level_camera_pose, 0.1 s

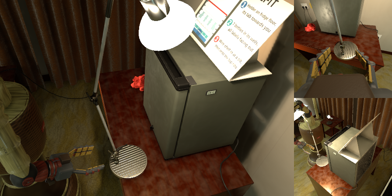R -183 866 531, 70 47 53, 60 0 -80, 90. Base. Camera 1780, 3 69 72, 100 -5 0
R454716383570547553560500420090 B500500500

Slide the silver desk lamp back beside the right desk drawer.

done
